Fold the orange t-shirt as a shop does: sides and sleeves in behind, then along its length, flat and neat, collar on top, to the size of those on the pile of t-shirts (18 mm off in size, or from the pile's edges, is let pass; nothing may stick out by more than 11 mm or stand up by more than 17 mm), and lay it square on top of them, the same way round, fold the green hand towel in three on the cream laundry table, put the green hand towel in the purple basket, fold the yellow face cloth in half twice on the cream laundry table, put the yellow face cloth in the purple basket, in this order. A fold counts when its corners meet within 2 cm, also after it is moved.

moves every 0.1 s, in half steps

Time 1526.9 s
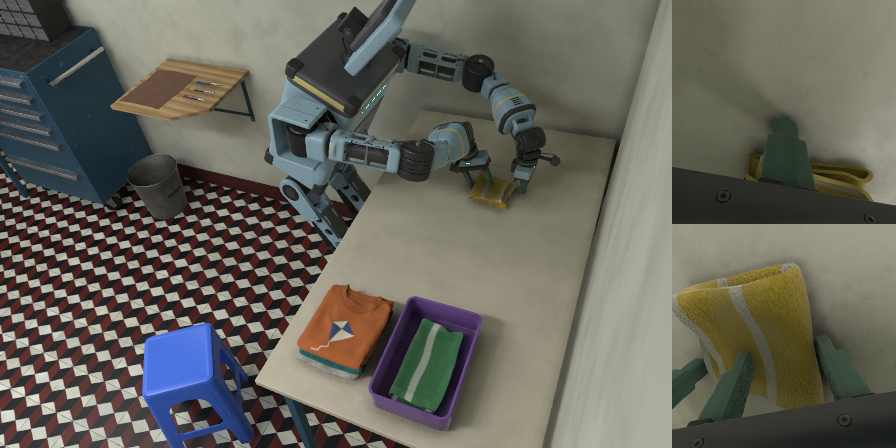C545 R578835607534593484417537540058e519757555 L611838598500600500453500412000e581762665

L491500506
L491500508
L491500506
L493500505
L493500505
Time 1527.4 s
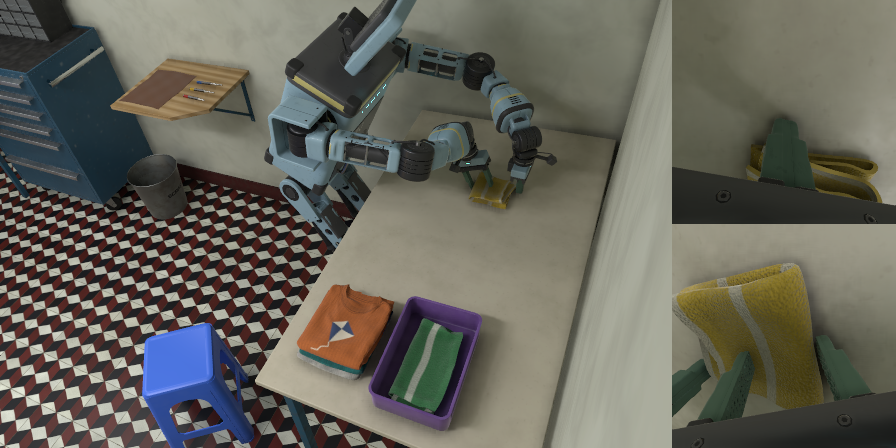C545 R578835607534593484417537540058e519757555 L609838599500600500453500412000e582761668

L493500505
L490500504
L492500503
L494500503
L494500503
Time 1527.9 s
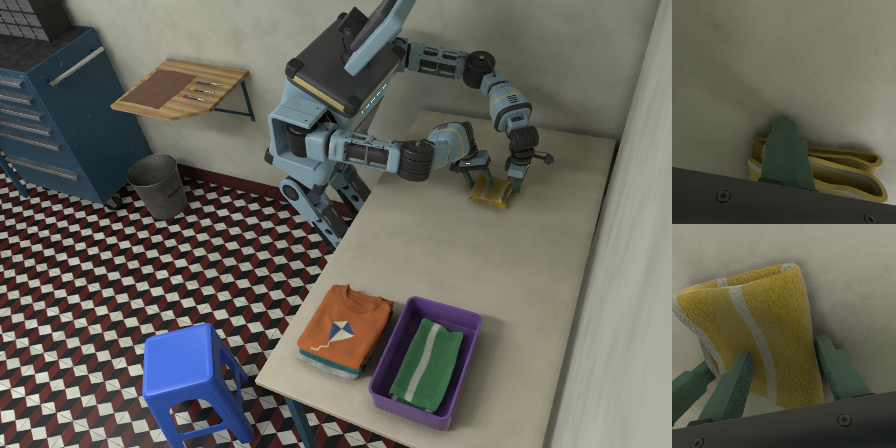C545 R578835607534593484417537540058e519757555 L607838600500600500453500412000e583761670

L496500503
L498500502
hold
hold
L502498498
